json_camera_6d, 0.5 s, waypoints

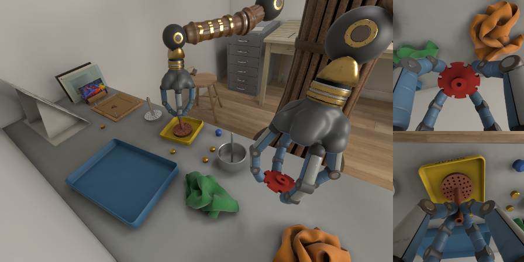R -72 -78 795, 2 87 50, 14 49 -86, 12, tips 0 -15 178, 15 1 179, 0 17 179, -16 1 178. L 183 107 408, -22 88 42, 96 27 -8, 69, tips 0 45 178, 44 0 179, 0 -43 179, -45 0 178. Camera 564, -12 -75 -66
{"right": {"position": [-0.072, -0.078, 0.795], "rotation": [0.990, -0.082, 0.112, 0.138, 0.494, -0.858], "gripper": 0.012, "thumb": [0.000, -0.015, 0.178], "index": [0.015, 0.001, 0.179], "middle": [0.000, 0.017, 0.179], "ring": [-0.016, 0.001, 0.178]}, "left": {"position": [0.183, 0.107, 0.408], "rotation": [0.180, -0.387, 0.904, 0.960, 0.271, -0.075], "gripper": 0.069, "thumb": [0.000, 0.045, 0.178], "index": [0.044, 0.000, 0.179], "middle": [0.000, -0.043, 0.179], "ring": [-0.045, 0.000, 0.178]}}

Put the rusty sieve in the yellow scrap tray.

{"right": {"position": [-0.076, -0.093, 0.782], "rotation": [0.990, -0.082, 0.112, 0.138, 0.494, -0.858], "gripper": 0.029, "thumb": [0.000, -0.025, 0.178], "index": [0.026, 0.001, 0.179], "middle": [0.000, 0.027, 0.179], "ring": [-0.026, 0.001, 0.179]}, "left": {"position": [0.183, 0.107, 0.408], "rotation": [0.180, -0.388, 0.904, 0.960, 0.271, -0.075], "gripper": 0.054, "thumb": [0.000, 0.037, 0.176], "index": [0.034, -0.001, 0.176], "middle": [0.000, -0.030, 0.174], "ring": [-0.035, 0.000, 0.175]}}
